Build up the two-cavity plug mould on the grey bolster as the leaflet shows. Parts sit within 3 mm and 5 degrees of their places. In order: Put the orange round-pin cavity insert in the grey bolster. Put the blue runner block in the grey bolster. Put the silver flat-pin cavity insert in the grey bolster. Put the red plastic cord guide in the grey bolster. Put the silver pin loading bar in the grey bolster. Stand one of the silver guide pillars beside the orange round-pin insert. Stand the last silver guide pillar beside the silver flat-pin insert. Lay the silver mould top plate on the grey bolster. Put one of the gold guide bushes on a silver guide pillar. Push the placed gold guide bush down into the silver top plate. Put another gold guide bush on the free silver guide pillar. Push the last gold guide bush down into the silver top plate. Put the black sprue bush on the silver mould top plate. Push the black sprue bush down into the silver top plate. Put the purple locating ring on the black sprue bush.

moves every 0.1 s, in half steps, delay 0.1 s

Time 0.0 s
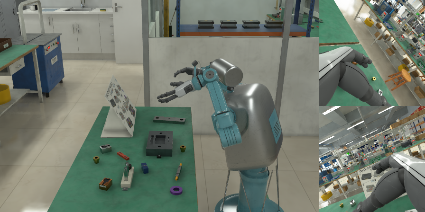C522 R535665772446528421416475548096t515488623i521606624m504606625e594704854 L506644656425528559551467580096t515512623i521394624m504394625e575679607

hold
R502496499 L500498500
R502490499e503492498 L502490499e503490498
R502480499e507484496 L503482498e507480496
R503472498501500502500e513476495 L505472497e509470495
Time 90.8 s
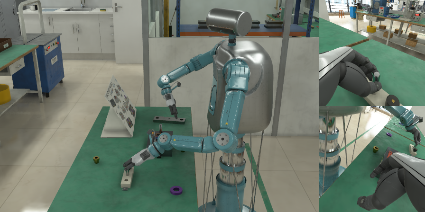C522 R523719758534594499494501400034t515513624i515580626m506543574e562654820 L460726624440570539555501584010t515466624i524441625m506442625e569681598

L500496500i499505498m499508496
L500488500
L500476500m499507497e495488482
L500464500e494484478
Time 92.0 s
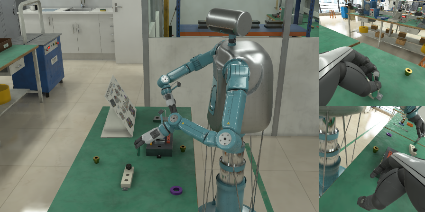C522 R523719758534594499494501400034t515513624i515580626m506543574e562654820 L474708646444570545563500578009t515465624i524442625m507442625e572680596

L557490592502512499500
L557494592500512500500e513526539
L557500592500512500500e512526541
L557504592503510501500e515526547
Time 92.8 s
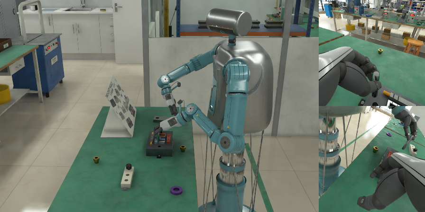C522 R523719758534594499494501400034t515513624i515580626m506543574e562654820 L497709682452570553574500567009t515465624i524442625m507442625e578691613

L503518505
L500508500
hold
hold
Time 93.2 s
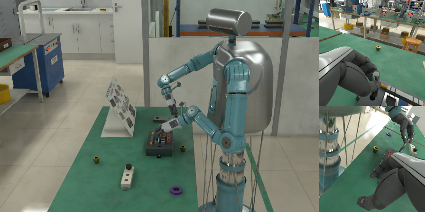C522 R523719758534594499494501400034t515513624i515580626m506543574e562654820 L498712684452570554575500567009t515465624i524442625m507442625e580692615

L500504500495498499500
L498508501487496498500
L499512503489496497500
L499514503e495500503
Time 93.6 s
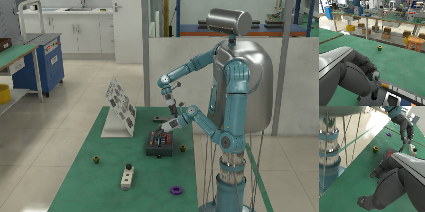C522 R523719758534594499494501400034t515513624i515580626m506543574e562654820 L498714684452573549574502568009t515465624i524442625m507442625e580692617

L500516500
L499516498
L502518499
L502520499
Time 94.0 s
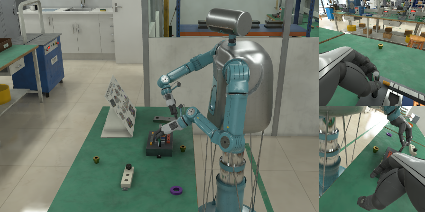C522 R523719758534594499494501400034t515513624i515580626m506543574e562654820 L498717684452573548573503568009t515465624i524442625m507442625e580692617

L500522500
L500524500
L500520500
L502516499
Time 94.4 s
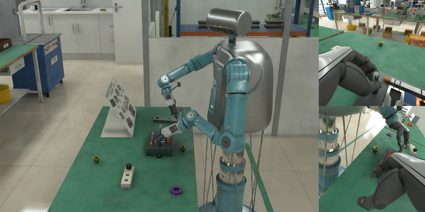C522 R523719758534594499494501400034t515513624i515580626m506543574e562654820 L498722684452573548573502568009t515465624i524442625m507442625e581693618

L500508500
hold
L500500500
hold
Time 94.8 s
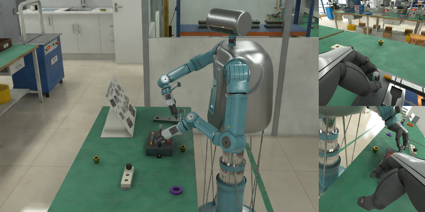C522 R523719758534594499494501400034t515513624i515580626m506543574e562654820 L498723684452573549573502568009t515465624i524442625m507442625e581693618

hold
Rt500499500i500502500m500500501
Rt500494501i502508501m499501512
Rt500485501i505516501m499514535
Rt500479499i505518499m499537546
Rt500482498i506516498m501557536
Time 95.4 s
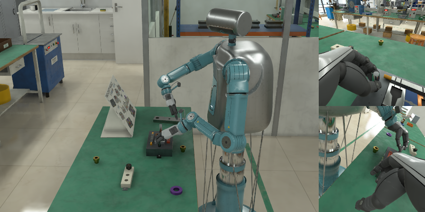C522 R523719758534594499494501400046t515506625i517589627m505545590e562654820 L498723684452573548573502568009t516465624i524442625m507442625e581693618

Rm501547516
Ri503505499m501528502
Rm501511499
hold
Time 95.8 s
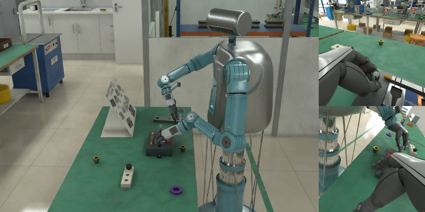C522 R523719758534594499494501400096t515488623i524606624m506603625e562654820 L498723684452573548573502568009t516465624i524442625m507442625e581693618

R496494514500502504500t500505501i500495501m500493500 L500500500t501491498i499504499m499506498
R489484541500506512500t500510501i500489501m500488500 L500502500t499500500i500501500m500501500
R481488568501508518500t500514501i500488501m500488500 Lt500501500i500499500m500499500
R473506587503510521500t500504501i500499500m500500501 Lt500501500i500498500m500498500
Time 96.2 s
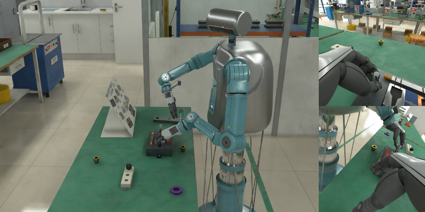C522 R521717764529596498491501400086t515495624i524597626m506596625e564652822 L498723684452573549573502568011t516467624i524441625m506441625e581693618

R471526595501510522500t500508501i500497500m500497500 Lt500501500i500498500m500498500
R472538596502510524500t500504500i500496500m500495500 L500498500t500502500i500497500m500497500
R478544582504510523500t500501499i500496499m500496499 L504488495t500508500i500493500m500492500
R484548560504510519500t500500499i500497500m500497500 L508476491t500506500
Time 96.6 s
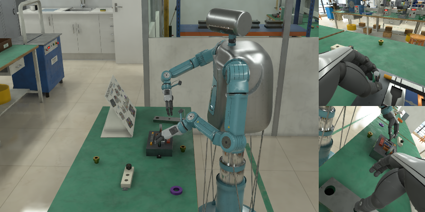C522 R515723783513599498484500401073t515504625i524592626m506591625e571648827 L498723684452573548573502568016t516469624i524438625m507438625e581693618

R491540537502506512500t500504500i500497500m500497500 L510468473500506500500e501488461
Rt500501500i500499500m500499500 L508462449500514500500t500502500i499498500m500498500e497470421
L503466425502522499500e497446389
R499498498 L499478409502526499500e497424373
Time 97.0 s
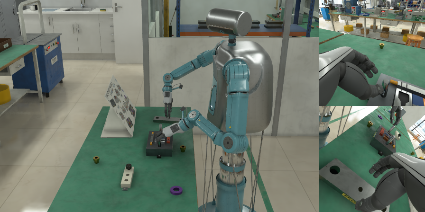C522 R513730790505600499480500402070t515505625i524590625m506589625e574650827 L500716676456573551577502563028t515475624i524432625m507432625e581690609

L495492402502528499500
L490502402502528499500
R500500500 L488514415502526499500
L491528436502522499500
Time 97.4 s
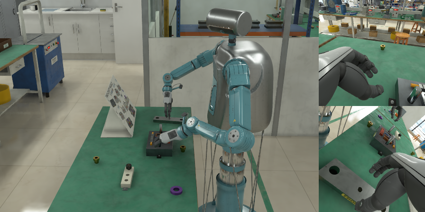C522 R513729790505600499480500402071t515504624i524590625m506590625e574650827 L499715657468573560589501546029t515475624i523432625m507431625e581672584

L496526461502514499500
L499514482
hold
hold
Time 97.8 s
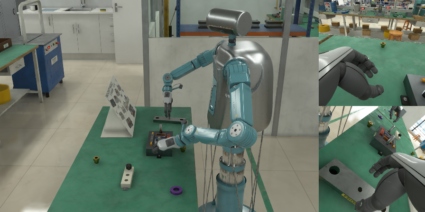C522 R513729790505600499480500402071t515504624i524590625m506590625e574650827 L498719649473573563592500539029t515475624i523432625m507431625e581663577

hold
R502524499
R502548499500502500500
R502556499
R502548499
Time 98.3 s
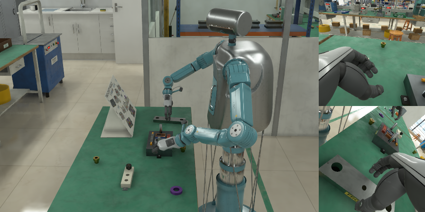C522 R513736790506600499480500402071t515504624i524590625m506590625e573652825 L498719650473573563592500539029t515475624i523432625m507431625e581663577

R502530499501500502500
hold
hold
hold
hold
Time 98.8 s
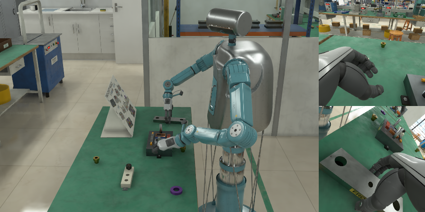C522 R514741789505600499479500402071t515504624i524590625m506590625e572656823 L498719650473573563592500539029t515475624i523432625m507431625e581663577

Rt500502500i500496500m500497500
Rt500505500i500494500m500495500
Ri500494500m500495500
Rt500504500i500494500m500495500
Rt500504500i500494500m500495500
Rt500504500i500495500m500495500
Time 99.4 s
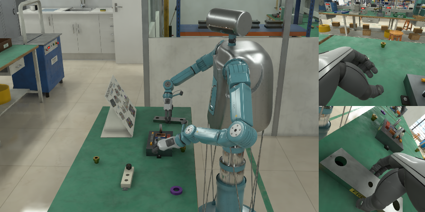C522 R514741789505600499479500402061t515508624i524583625m506584625e572656823 L498719650473573563592500539029t515475624i523432625m507431625e581663577

Rt500504500i500501500m500499500
Rt500499500i500501500m500501500
Rt501516498i499491499m500492498
Rt502533493i499482498m500483496
Rt504544486i498476495m499477493
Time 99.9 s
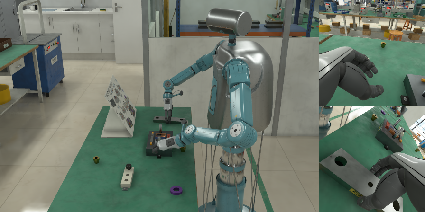C522 R514741789505600499479500402053t515513624i524581625m506582625e572656823 L498719650473573563592500539029t515475624i523432625m507431625e581663577

hold
Rt504544485i498475495m499476493
R500496500
R500492500
R500486500
R500480500e500484509 L500500500
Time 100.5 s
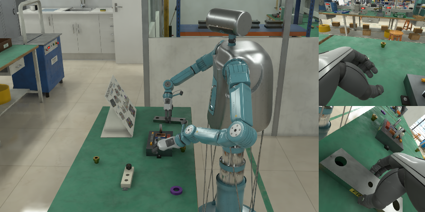C522 R514741789505600500480501402051t515515624i524581625m506581625e572656823 L498719650473573563592500539029t515475624i523432625m507431625e581663577

R499470498e502478512
R496458493498504501500
R491448473498516501500
R489428449500530500500
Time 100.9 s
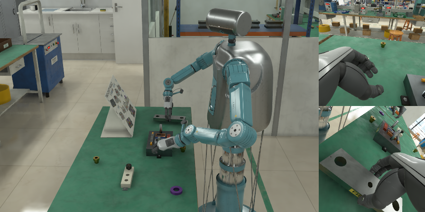C522 R514736789505600499477500403051t515514625i524580625m506580625e573653825 L498719650473573563592500539029t515475624i523432625m507431625e581663577

R486426427498538501500
R487436420498540501500
R487448417497540499500
R485450417498540501500
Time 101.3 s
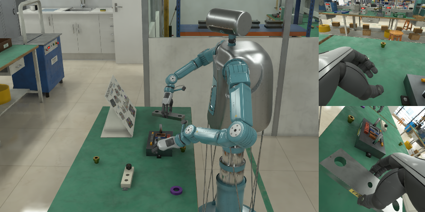C522 R511725774505600498453500412051t515514625i524580625m506580625e575648828 L498719650473573563592500539029t515475624i523432625m507431625e581663577

R485452414500540500500
R487452413497540499500
R485454414497540499500
R485456414498540501500
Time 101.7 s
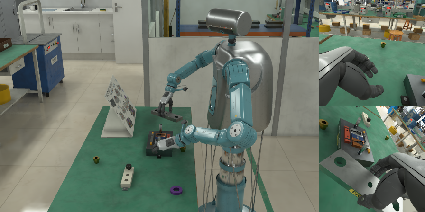C522 R508717757504600497430500429051t515514625i524580625m506580625e572650826 L498719650473573563592500539029t515475624i523432625m507431625e581663577

R485458414498540501500
R484458415498542501500
R483458413500542500500
R484462412500540500500
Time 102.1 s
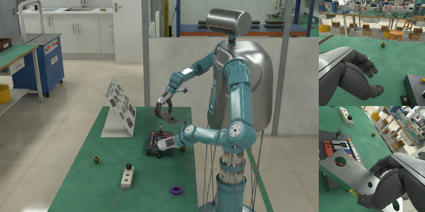C522 R504711739503600495412500452051t515514625i524580625m506580625e565662817 L498719650473573563592500539029t515475624i523432625m507431625e581663577

R484464412498540501500
R486468411498540501500
R486472411500540500500
R486480411500538500500
